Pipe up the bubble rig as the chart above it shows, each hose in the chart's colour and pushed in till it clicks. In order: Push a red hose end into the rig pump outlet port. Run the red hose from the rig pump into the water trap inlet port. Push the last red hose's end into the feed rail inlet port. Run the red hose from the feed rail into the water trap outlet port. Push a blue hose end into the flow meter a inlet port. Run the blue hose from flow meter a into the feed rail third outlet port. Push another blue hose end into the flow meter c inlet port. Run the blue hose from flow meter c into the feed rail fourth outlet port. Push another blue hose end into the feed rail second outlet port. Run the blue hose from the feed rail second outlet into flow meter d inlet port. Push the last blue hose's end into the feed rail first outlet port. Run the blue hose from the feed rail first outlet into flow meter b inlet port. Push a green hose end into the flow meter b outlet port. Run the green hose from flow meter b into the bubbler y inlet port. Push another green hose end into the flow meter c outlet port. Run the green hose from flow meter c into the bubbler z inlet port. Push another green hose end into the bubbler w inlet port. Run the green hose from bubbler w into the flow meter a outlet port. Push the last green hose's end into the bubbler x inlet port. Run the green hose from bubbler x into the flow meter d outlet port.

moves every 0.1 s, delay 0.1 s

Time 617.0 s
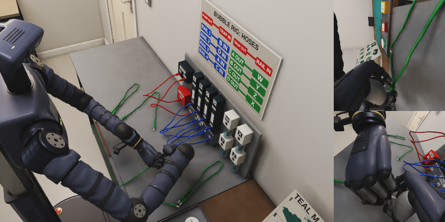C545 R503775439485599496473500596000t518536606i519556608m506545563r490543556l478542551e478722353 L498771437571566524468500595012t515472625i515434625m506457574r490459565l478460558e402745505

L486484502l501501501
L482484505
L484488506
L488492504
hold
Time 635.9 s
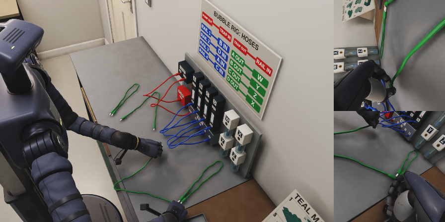C545 R507790382486599508548500588000t517536607i519555608m507543574r490540566l478539559e455700311 L493780459541568561417500556000t516464624i516444625m507455563r490457556l478458551e386756484

Rt500503500i501496500
Rt500503500
Rt500504500
Rt500504500
Rt500504500
Rt500502498i500497498m500500499r500500499l501500499
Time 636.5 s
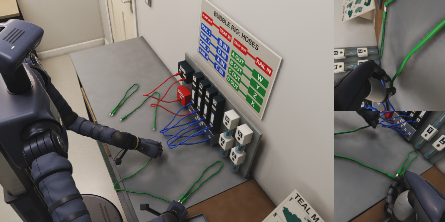C545 R507790382486599508548500588000t517540607i519552609m507543574r490540566l478539559e455700311 L493780459541568561417500556000t516464624i516444625m507455563r490457556l478458551e386756484

Ri500496498m500500497r500500498l501501498
Rr500500497l501500497
Rm500500497r500500497l500500498
Rm500500497l500501498
R500495500r499501498
R500488500l500501499
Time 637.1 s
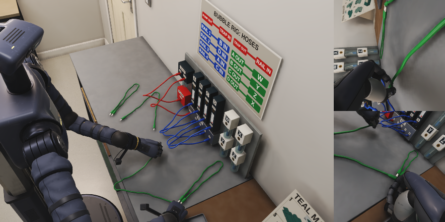C545 R507789382486599508548500588000t517539606i519551608m507543569r490540562l479540556e455699311 L493780459541568561417500556000t516464624i516444625m507455563r490457556l478458551e386756485

R500483500
R500482500
R500487501
R500494500i501498499m500501499
hold
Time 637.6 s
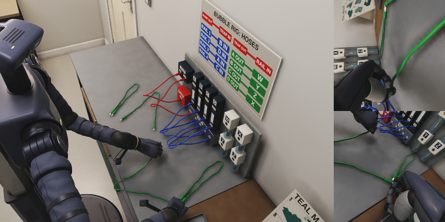C545 R507782382486599507548500588000t517539606i519551608m507543569r490541561l478540555e455694309 L493780459541568561417500556000t516464624i516444625m507455563r490457556l478458551e386756484

hold
R500491500
R500483500t500499499i499501499m500500501
R500481500t500493502i498508500m499499504r500500502l500499502
R499486501t500490501i498514500m499500505r500499505l501498503
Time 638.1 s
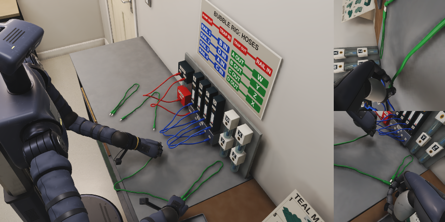C545 R507778381487599508548500588000t517539606i519552607m507544569r490541561l478540555e455691308 L493780459541568561417500556000t516464624i516444625m507455563r490457556l478458551e386756484

R500492500t500490501i498513500m500500502
Rm500500502r500500502l500500502
Rt500498499m500500502r500500501
hold
R501501500i500499500
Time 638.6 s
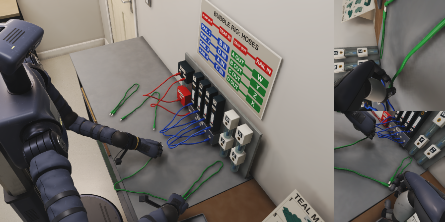C545 R507775382486599508548500588012t517528606i517567607m506544574r490540566l478539559e454689308 L493780459541568561417500556000t516464624i516444625m507455563r490457556l478458551e386756484

R507504496
R513507493500501500500
R514508492500502500500
R511506493
R505503496
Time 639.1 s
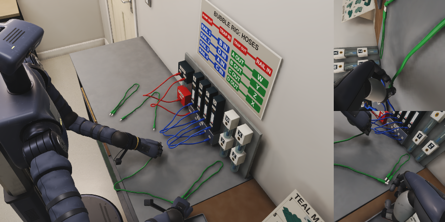C545 R512778379486599508550500587012t517528606i517566608m506544574r490540566l478539559e455692309 L493780459541568561417500556000t516464624i516444625m507455563r490457556l478458551e386756485

R501501499
hold
hold
L498500505500502500500
L495500510500505500500
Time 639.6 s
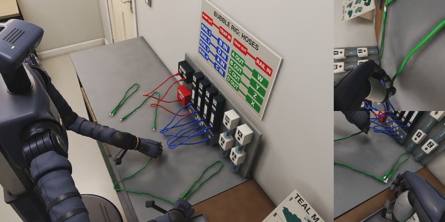C545 R512778378486599508550500587012t517528606i517566608m506544574r490540566l478539559e455693309 L493780460542568560418500557000t516464624i516444625m507455563r490457556l478458551e385756486

L493500517500508500500
L491499521500509500500
L490499523500510500500
L490499523500511500500
L491499523500511500500
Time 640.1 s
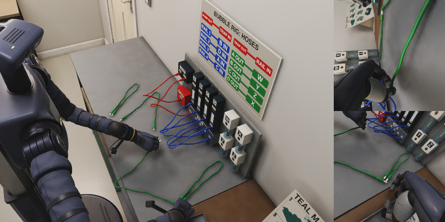C545 R512778378486599508550500587012t517528606i517566608m506544574r490540566l478539559e455693309 L489780469550568553427500569000t516464624i516444625m507455563r490457556l478458551e381755498

L491499523499510500500
L490499523499510500500
L491499522500510500500
L493500517500508500500
L495500512500505500500
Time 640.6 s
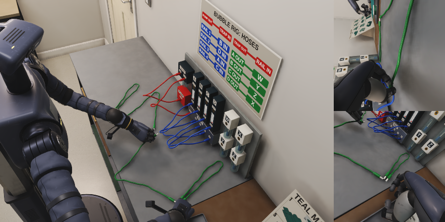C545 R512778378486599508550500587012t517528606i517566608m506544574r490540566l478539559e455693309 L484779481560568542443501582000t516464624i516444625m507455563r490457556l478458551e374747522

L497500506
hold
hold
hold
hold
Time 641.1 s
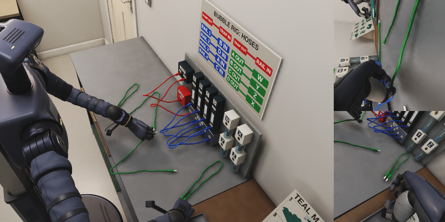C545 R512778378486599508550500587012t517528606i517566608m506544574r490540566l478539559e455693309 L483779482561568541444501583000t516464624i516444625m507455563r490457556l478458551e374745524

hold
hold
R500499509500498500500
R501498519500496500500
R501497531500493500500
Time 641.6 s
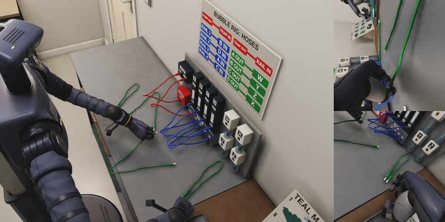C545 R513778382486599507547500588012t517528606i517566608m506544574r490540566l478539559e456696310 L483779482561568541444500583000t516464624i516444625m507455563r490457556l478458551e374745524

R501496538500491500500
R501495545500489500500
R502495549500488500500 L500500500
R501495551500488500500e522525531
R501495551500488500500e523521534
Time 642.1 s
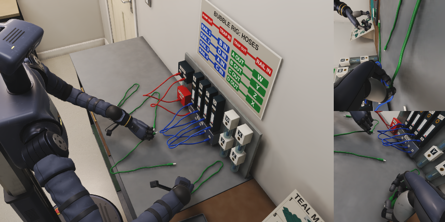C545 R513776403485599505531500595012t517528606i517566608m506544574r490540566l478539559e462707319 L483779482561568541444501583000t516464624i516444625m507455563r490457556l478458551e374745524

R501495551500488499500
R501495551500487499500
R501495551500487500500
R501494551500488500500
R501495551500488500500
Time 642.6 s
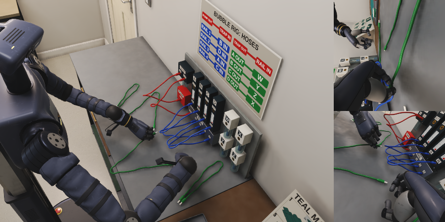C545 R513773433484599501505500600012t517528606i517566608m506544574r490540566l478539559e476719345 L483779482561568541444500583000t516464624i516444625m507455563r490457556l478458551e374745524

R501495550500488500500
R501496543500490500500
R501496534501492499500
R500497524501494499500
R500498515500496500500
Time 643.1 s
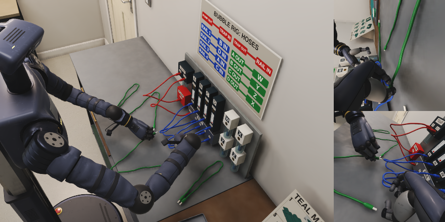C545 R514771453485599498489500599012t517528606i517566608m506544574r490540566l478539559e482720364 L483779482561568541444501583000t516464624i516444625m507455563r490457556l478458551e374745524

R500499507
hold
hold
hold
R501504494
R502510487
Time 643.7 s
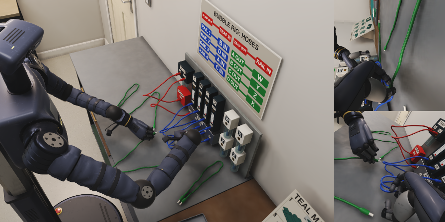C545 R514771456485599498486500599012t517528606i517566608m506544574r490540566l478539559e483720369 L483779482561568541444501583000t516464624i516444625m507455563r490457556l478458551e374745524

R502514481
R503515479e496501485
R502512483
R501508489
R500504495
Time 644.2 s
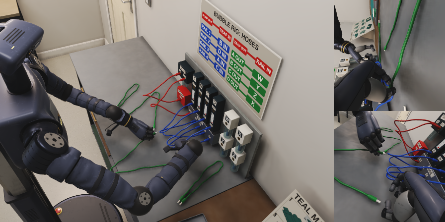C545 R515777447485599498486500599012t517528606i517566608m506544574r490540566l478539559e481721363 L483779482561568541444500583000t516464624i516444625m507455563r490457556l478458551e374745524

hold
hold
hold
R496504500t500501500i500499500
R492509499t501504499i501497499m500500498r500501498l501500499
R488516498t500501500i500499500m500499500r500501500l501500500
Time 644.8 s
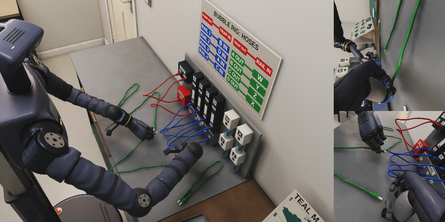C545 R514779446485599498486500599011t517528606i517566608m506544574r490540566l478539559e480722362 L483779482561568541444501583000t516464624i516444625m507455563r490457556l478458551e374745524

R487519499t500503499i500497499m500500499r500500499l501500499
R491520499t500499500i500499500m500500501r500500501l500500501
R496517500t500499501i500500501
R499512500
R499506500
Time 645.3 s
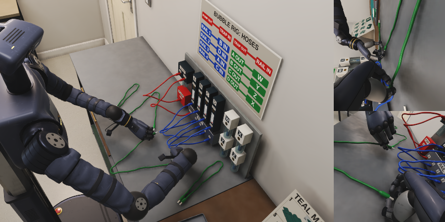C545 R510789445485599498486500599009t517530606i518564608m506543574r490540566l479539559e477726361 L483779482561568541444501583000t516464624i516444625m507455563r490457556l478458551e374745524

R500502500
hold
hold
hold
Rt500505500i500495500
hold
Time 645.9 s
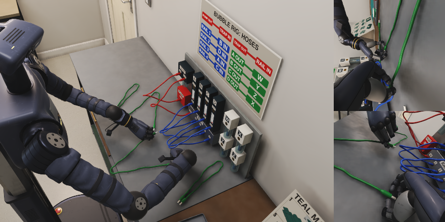C545 R510790445485599498486500599007t517531607i518563608m506543574r490540566l479539560e477727361 L483779482561568541444501583000t516464624i516444625m507455563r490457556l478458551e374745524

Ri501495500
Rt500502500i501495500
Rt500500499i500499500
Rt500499499i500498499
Rt501502498i501496497m500500497r500500497l500500498
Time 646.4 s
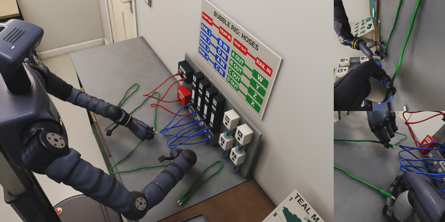C545 R510790445485599498486500599002t517533606i518558608m506543574r490540566l479539560e477727361 L483779482561568541444501583000t516464624i516444625m507455563r490457556l478458551e374745524

Rt501504498i501495497l501500497
Rm500500497r500500497
Rt500506498i500495498m500500497r500500497l501501497
Rm500500497r500500497
Ri501495498m500500497r500500497l500500498
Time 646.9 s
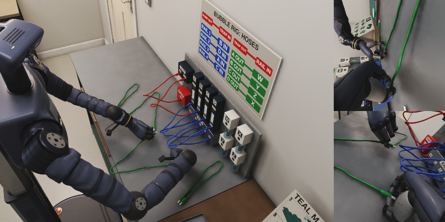C545 R510790445485599498486500599000t518535606i519556607m506543569r490540562l479540556e477727361 L483779482561568541444501583000t516464624i516444625m507455563r490457556l478458551e374745524

Ri501494498m500500497r500500497l500500498
Rm500500497l500500498
R500496500m500500497r500501497l500501498
R500490500
R500485500m500501498l500501499
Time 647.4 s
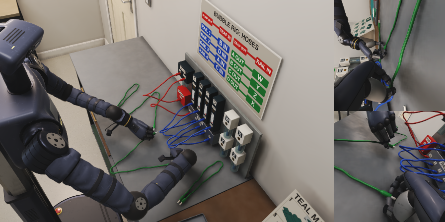C545 R510789445485599498486500599000t518535606i519556608m506544564r490541557l478541552e477726361 L483779482561568541444501583000t516464624i516444625m507455563r490457556l478458551e374745524

R499482500
R500486500m500501499r500501499l500501499
R500493500
hold
Rr499501499
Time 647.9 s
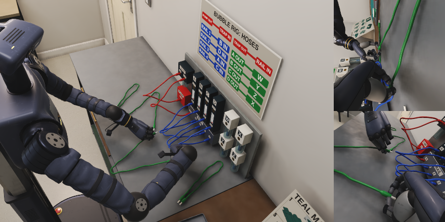C545 R510782445485599498487500599001t517535606i519556608m506545563r490542556l478542551e478724359 L483779482561568541444501583000t516464624i516444625m507455563r490457556l478458551e374745524

hold
R501497500t501510495i502491494m500500501r500501501l501500501 L500496500
R504491501499501500500t502515492i503486491 L500490499500501500500
R508483502498501500500 L500481499
R511476504496500499500t502515492i503486491r500500499l500500499 L500473499500501501500
R513470505495500499500m500500499 L501465499500501500500
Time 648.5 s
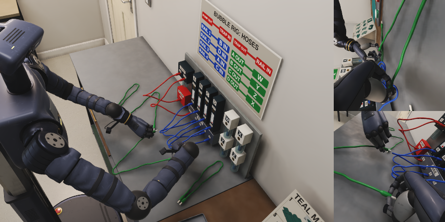C545 R512778446485599496487502599000t518536606i519556608m506545564r490543557l479542552e479723360 L483774482561568540445501583000t516464624i516444625m507455563r490457556l478458551e375744525

R515466505495501499500 L501461498500502500500
R516465504494501500500e515478512 L501459498
R517464504494501500500 L501457498500502500500
R517464505494501499500 L501457498
R516464505495500499500 L503458499500502500500
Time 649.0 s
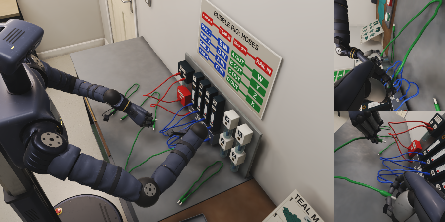C545 R520759448486598486489513599000t518536606i519556608m506545563r490543556l478542551e487713366 L484752481563568538448500585000t516464624i516444625m507455563r490457556l478458551e382739531

R516464505495500500500 L507459500
R517464505494501500500 L512461503500502500500
R516466505494501499500 L520466506500503501500
R514470504495500499500 L529473510500503501500
R511477503496500500500 L534482513500502500500
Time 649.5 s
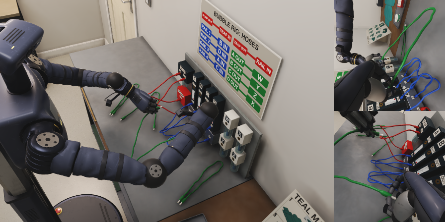C545 R529740450487596476490523597000t518536606i519556608m506545563r490543556l478542551e492701376 L491732482564568536451500587000t516464624i516444625m507455563r490457556l478458551e394730534

R508483502497500500500 L537491514500502500500
R504490501 L539496515499503500500
L539499515500503499500
R500499500 L538500516500502499500
L538501516
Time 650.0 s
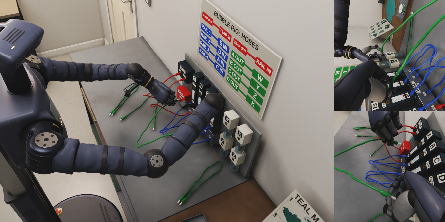C545 R532734451487595473490526596000t518536606i519556608m506545563r490543556l478542551e494695382 L511728490565568533455500589000t516464624i516444625m507455563r490457556l478458551e406722534

L536501516500501500500
L532502514
L525502511
L517502508
L509501505
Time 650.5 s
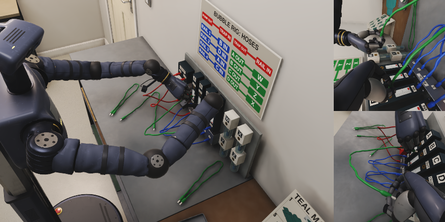C545 R532734451487595473490526596000t518536606i519556608m506545563r490543556l478542551e494695382 L528729498565569532456500590000t516464624i516444625m507455563r490457556l478458551e416716530

L503500502
hold
hold
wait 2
L503501500
L506502500
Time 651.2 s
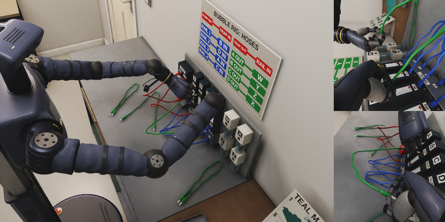C545 R532734451487595473490526596000t518536606i519556608m506545563r490543556l478542551e494695382 L530730498566568532456500590000t516464624i516444625m507455563r490457556l478458551e417715530

L507502501
L506501502
L504499502
L503499502
L503499502
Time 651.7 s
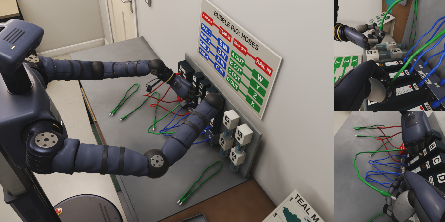C545 R532734451487595473490526596000t518536606i519556608m506545563r490543556l478542551e494695382 L533730499566568532456500590000t516464624i516444625m507455563r490457556l478458551e419715528

L503500501
L502499500
L502500501
hold
hold
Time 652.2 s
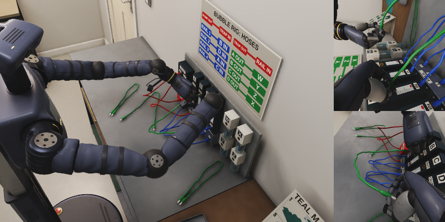C545 R532734451487595473490526596000t518536606i519556608m506545563r490543556l478542551e494695382 L534730500566568532456500590000t516464624i516444625m507455563r490457556l478458551e420714528

hold
L498500499
L495500498
L495501499
L497501500
hold
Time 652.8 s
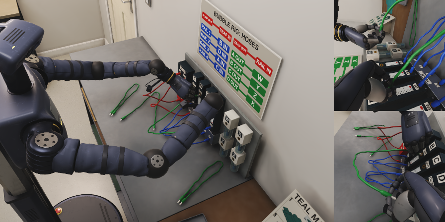C545 R532734451487595473490526596000t518536606i519556608m506545563r490543556l478542551e494695382 L533730499566568532456500590000t516464624i516444625m507455563r490457556l478458551e419715528

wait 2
L500500501
L500500501
L500500501
L501500501
L502500501
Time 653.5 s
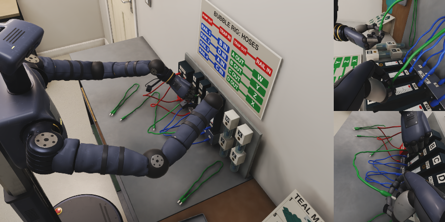C545 R532734451487595473490526596000t518536606i519556608m506545563r490543556l478542551e494695382 L532731500566568532456500590000t516464624i516444625m507455563r490457556l478458551e419715528

L503500501
L503500501
L503499501
L502499501
hold
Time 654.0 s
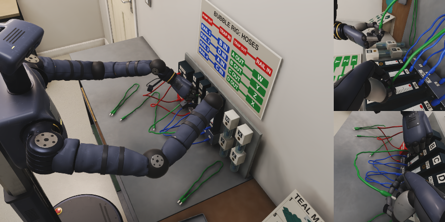C545 R532734451487595473490526596000t518536606i519556608m506545563r490543556l478542551e494695382 L534731500566568532456500590000t516464624i516444625m507455563r490457556l478458551e420714528

L501500500
hold
Lt503472488i505526487
hold
hold
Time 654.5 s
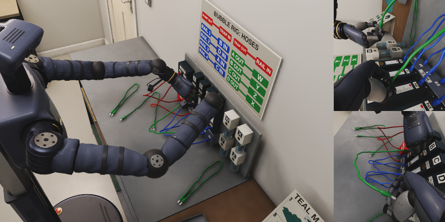C545 R532734451487595473490526596000t518536606i519556608m506545563r490543556l478542551e494695382 L534731500566568532456500590000t516464624i516444625m507455563r490457556l478458551e420714528

L501500501
L501499502t503468484i506531482
L502498503t504466484i507532482
L504499504
L505500504i507532481
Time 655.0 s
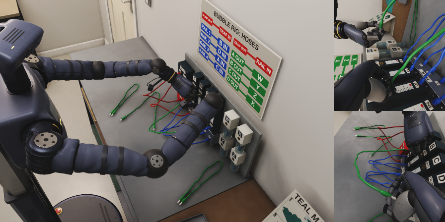C545 R532734451487595473490526596000t518536606i519556608m506545563r490543556l478542551e494695382 L534730501566568532456500590000t516463624i516444625m507455563r490457556l478458551e420714528

L505500504
L505500505
L505500505
hold
hold
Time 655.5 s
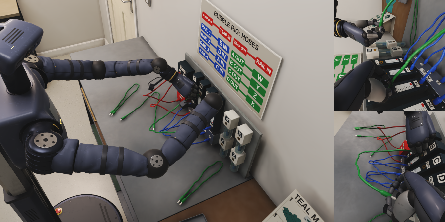C545 R532734451487595473490526596000t518536606i519556608m506545563r490543556l478542551e494695382 L535730501565569531457500590000t517463624i516444625m507455563r490457556l478458551e421713527

hold
hold
L502500503t502469485i506529484
L500500502t501485495i503514494
L500500501t500501500i500499500
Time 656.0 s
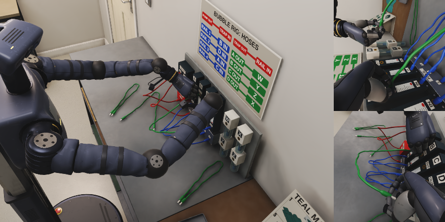C545 R532734451487595473490526596000t518536606i519556608m506545563r490543556l478542551e494695382 L535730501566568532456500590000t517464624i517444625m507455563r490457556l478458551e421713527

Lt500502500i499499500
L500500500t500503500i499498500
Lt500503500i499497500
L497496499t499506500i499494500m500500502r500501502l500501501
L494491498i499494500m500501507r500500504l500501503
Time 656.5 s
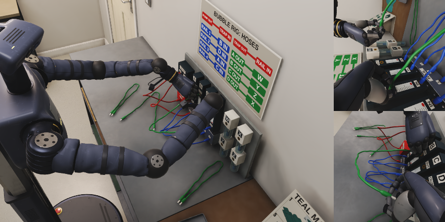C545 R532734451487595473490526596000t518536606i519556608m506545563r490543556l478542551e494695382 L535730501566568532456500590005t517468625i516440625m507455563r490457556l478458551e421713527

L493488497t499503500i500497500m500500505r500501504l500501503
L494489497i500499500m500500503r500503504l501501506
L496493498m500502504r500503504
Lm500502504r500502503l501501504
Lm500501503r500500502
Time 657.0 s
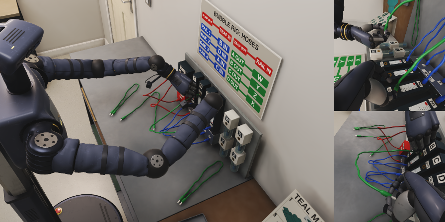C545 R532734451487595473490526596000t518536606i519556608m506545563r490543556l478542551e494695382 L533725500566568532456500590011t515472625i515435625m507457571r490460563l479460558e420712529

Lm500499502r500500502
hold
Lt500498500i500501500m499499502r500499501
L500502500t500493499i500505499m499499500r500499500
L501506500t500498500i500501500m500500501r500499501
L501510500m500500501
L501511500
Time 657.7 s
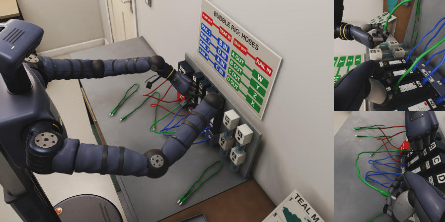C545 R532734451487595473490526596000t518536606i519556608m506545563r490543556l478542551e494695382 L533727500566568532456500590006t516468624i516437625m506457574r490460566l479461559e420713529

L500509500
L500505500
L500502500
hold
hold
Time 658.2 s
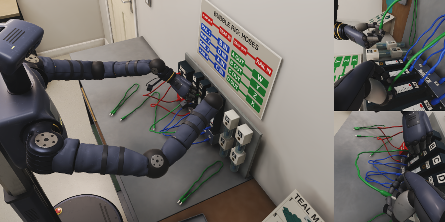C545 R532734451487595473490526596000t518536606i519556608m506545563r490543556l478542551e494695382 L533730500566568532456500590008t515469625i516436625m506457574r490460566l479461559e419714528

hold
Lt500494500i500505500
L500499501
Lt499494500i500505500
Lt500495500i501505500
Lt500498500i501505500
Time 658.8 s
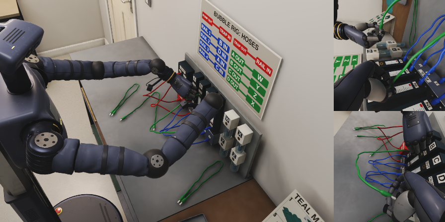C545 R532734451487595473490526596000t518536606i519556608m506545563r490543556l478542551e494695382 L533730501566568532456500590000t515463625i516442626m506457574r490460566l479461559e419714528

Lt500498499i500502499
Lt500491497i501508497m500500499r500500499l500500499
Lt501486496i502512496m500500497r500500497l500500497
Lt501486496i502513496
Lm500500497r500500497l501499497
